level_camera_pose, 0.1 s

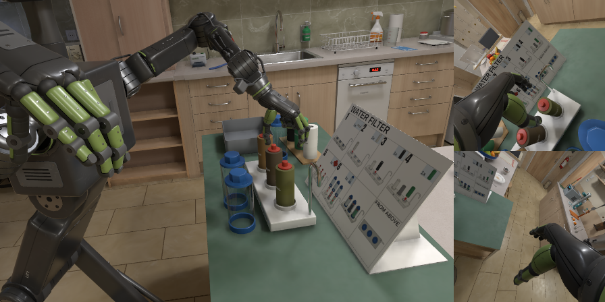R -178 133 308, 0 100 0, 98 0 -19, 96, tips 15 -12 123, 21 106 124, 4 106 125, -13 107 122, -28 104 102. L 122 360 806, 0 100 -1, -95 0 30, 70, tips 15 -4 124, 24 -89 125, 6 -90 126, -10 -40 66, -22 -40 59. Base. Camera 595, -4 42 91, 100 9 0
R455533327500600500598500481096t500500500i500500500m500500500r500500500l500500500 L531590452500600499405500530070t500500500i500500500m500500500r500500500l500500500 B500500500

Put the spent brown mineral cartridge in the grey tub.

L531591451500600499405500530069
